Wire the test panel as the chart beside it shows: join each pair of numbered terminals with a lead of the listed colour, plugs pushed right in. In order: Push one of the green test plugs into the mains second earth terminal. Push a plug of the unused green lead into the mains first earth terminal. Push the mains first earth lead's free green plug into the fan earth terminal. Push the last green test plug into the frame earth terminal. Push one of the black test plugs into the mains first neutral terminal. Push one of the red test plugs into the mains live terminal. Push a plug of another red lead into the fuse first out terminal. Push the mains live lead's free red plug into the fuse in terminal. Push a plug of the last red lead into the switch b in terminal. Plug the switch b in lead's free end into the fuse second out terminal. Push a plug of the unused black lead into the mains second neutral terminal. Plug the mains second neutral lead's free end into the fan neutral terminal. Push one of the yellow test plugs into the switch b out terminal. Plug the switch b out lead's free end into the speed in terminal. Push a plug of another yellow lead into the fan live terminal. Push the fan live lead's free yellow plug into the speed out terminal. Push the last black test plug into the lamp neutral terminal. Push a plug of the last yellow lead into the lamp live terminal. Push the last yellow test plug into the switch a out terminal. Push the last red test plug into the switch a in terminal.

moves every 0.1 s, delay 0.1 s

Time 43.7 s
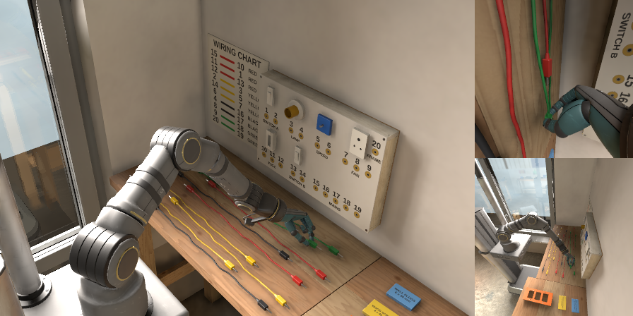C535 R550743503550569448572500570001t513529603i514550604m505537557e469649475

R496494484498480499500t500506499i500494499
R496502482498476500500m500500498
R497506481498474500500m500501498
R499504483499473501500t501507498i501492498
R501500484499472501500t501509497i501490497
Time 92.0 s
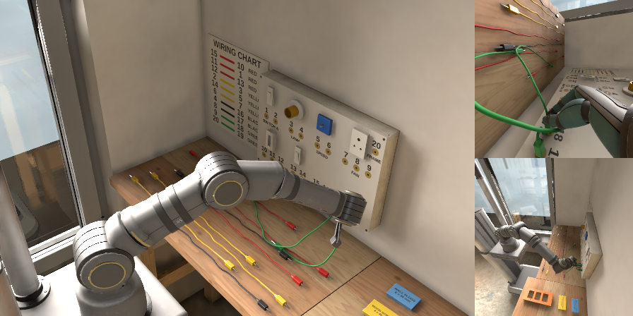C535 R565716500549575545434499575000t516534605i513547606m505537560e495646442

R511502510
hold
R510503509m500500497
hold
hold
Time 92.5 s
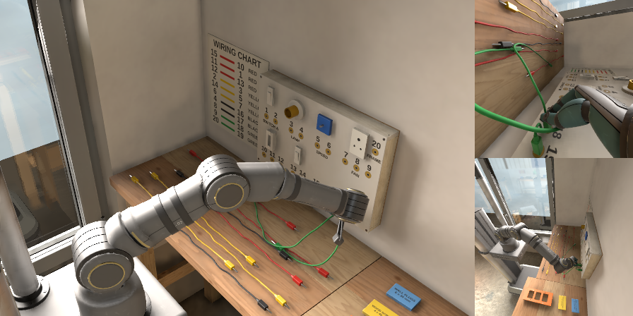C535 R566716501548575545433499574000t521534605i516547607m505537557e495648442

Rm500500498
hold
R503501501500500500500t495514496i500486495
Rt494508497i500491497m500500503
Rt493502499i499497499m500500505
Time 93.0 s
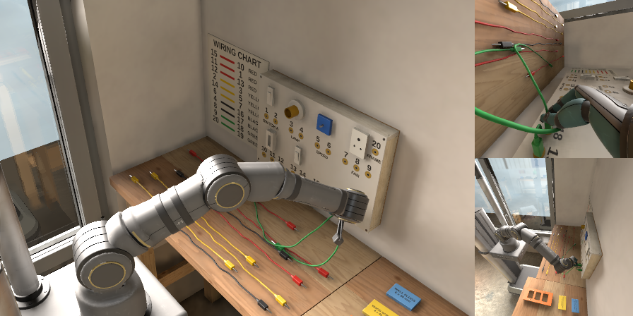C535 R566716501548576545433499574000t520533605i516546606m505537553e495647442

Rt494500499i500500499m500500505
R504500502t493501498i499501499m500500505
Rt492501498i499501498m500500505
Rt491502498
Rt490503498
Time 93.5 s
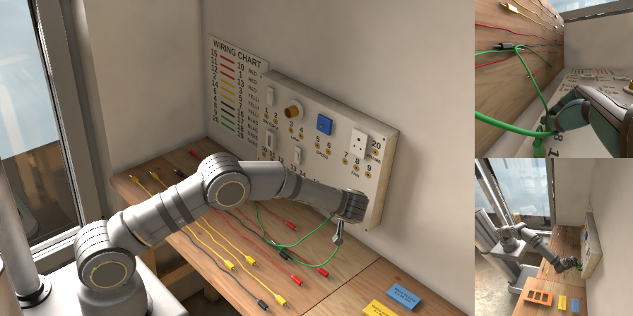C535 R565717501547576545433498574000t518531605i514546606m505537561e495647442

Rt489503499i499500498
Rt494502499i500497499
Rt495504499i501495499m500500499
R503500502t495501499i500497500
R502501501t495495500i500503500
Rt495491500i499507500m500500501
R502501501t495491501i499508501m500500501
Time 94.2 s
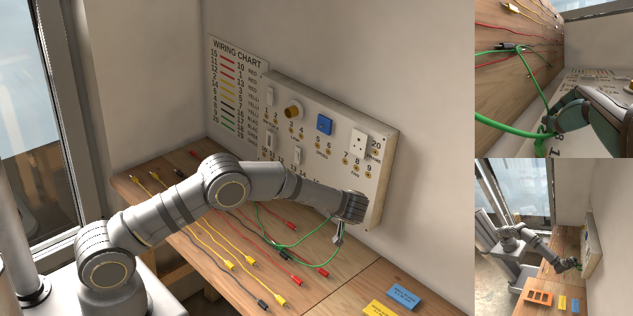C535 R566717501548576545433498574000t517532604i514548605m505537562e495647442

R500500499t494490501i499506501
R498500497t495492501
R494499494t496493501
R490499490
R485497486t499494501
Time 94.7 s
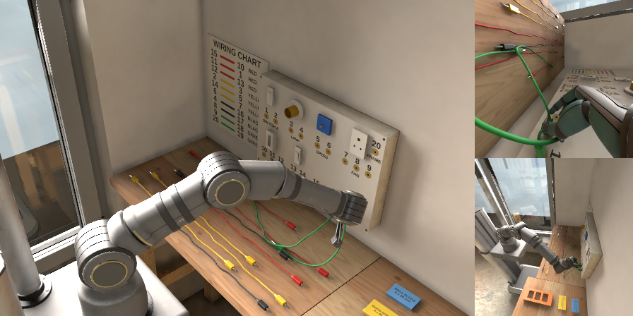C535 R565717500548576545433499574009t512524604i513555606m505537563e495645442

R482496483t500495500
R479494482
R478492482t502502500
R480489484t502504500
R483487486
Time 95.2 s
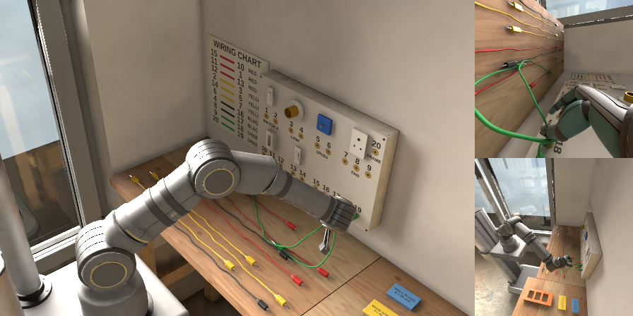C535 R556715493548575545433499574014t511519605i513555606m505537563e489636438

R490491491
R495496496
hold
hold
hold
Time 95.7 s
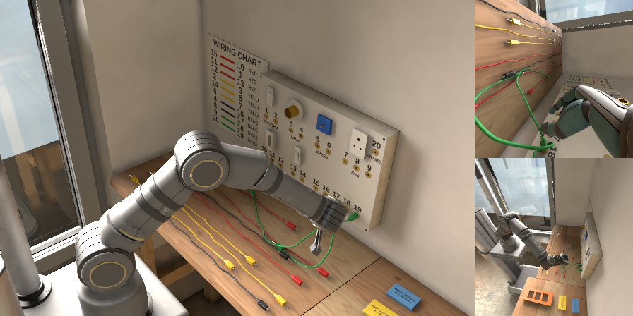C535 R551712489548575545433499574011t512523605i513555606m505537563e485631436

R500497501501502503500
R499495502501505507500
R496495505502508511500
R493497508503511515500
R489500512504514518500
R487502514504516521500
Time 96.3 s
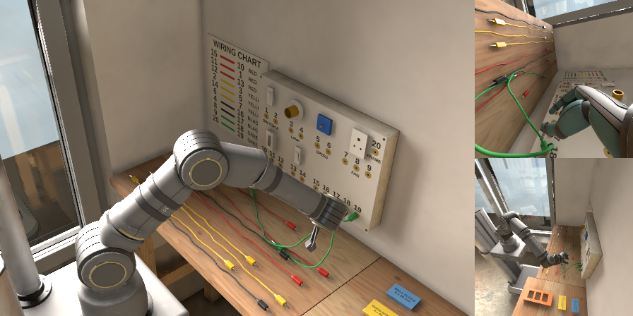C535 R550711491542580542441489580011t512523605i513555606m505537563e485630437

R486503516503517523500
R485504516503518523500
R484505516504518523500
R484506516504519522500
R484506516504519522500
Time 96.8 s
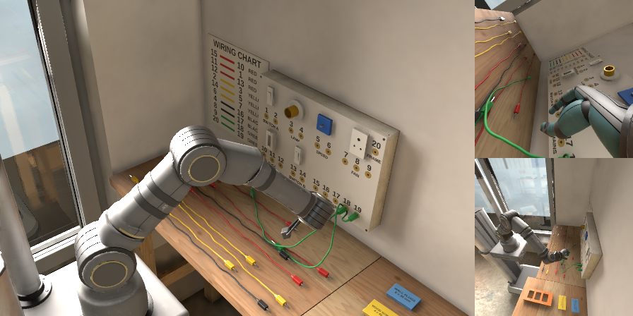C535 R542713498523589539473468591011t512523605i513555606m505537563e484629438

R483506516504519522500
R482506516504519522500
R483507515504519522500
R483507516505519521500
R484508516505520521500
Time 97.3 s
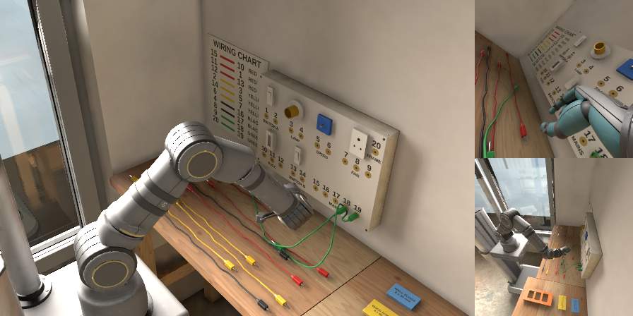C535 R534716506502591541516459590011t512523605i513555606m505537563e482628440

R484508518505520521500
R484508519506520520500
R485509521506520520500
R487509523506520520500
R489510526507520520500
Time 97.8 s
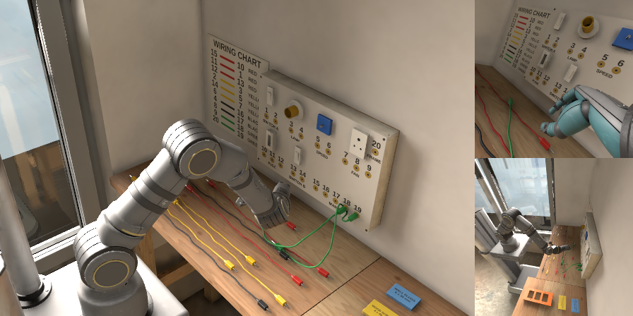C535 R526719515487585551557464574011t512523605i513555606m505537563e481628442

R490510528508520520500
R491512531508520519500
R492513533508520519500
R493516535508520519500
R494519535508519519500
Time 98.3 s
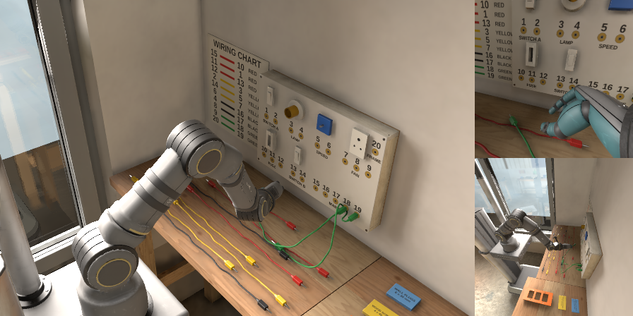C535 R521724528481573565584478550011t512523605i513555606m505537563e482633450

R494523533507517516500
R495526528506513513500
R496524521504508508500
R498519514502504504500
R499511507
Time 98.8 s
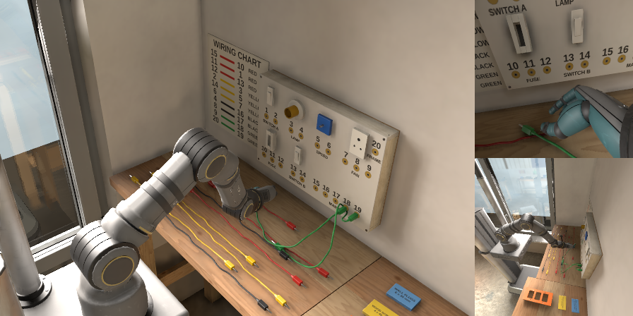C535 R518735545482559578597499523011t512523605i513555606m505537563e484645460

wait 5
R501499499
hold
hold
hold
R498502505500502500500
